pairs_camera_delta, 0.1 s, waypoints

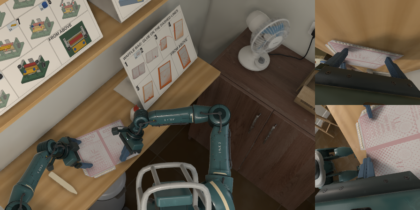R -143 220 1670, -38 80 47, -48 -61 63, 0. L -308 204 1677, 49 19 85, -48 -76 45, 110. Base. Camera 1551, 7 -54 -84

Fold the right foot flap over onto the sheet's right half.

R: position x=-1 y=+1 z=+3 rotation rx=-1.8 ry=-0.8 rz=+0.2 grip=+14 | L: position x=-1 y=+7 z=+9 rotation rx=+0.6 ry=-0.7 rz=+0.3 | base forward=+0 left=+0 turn_left=+0.0
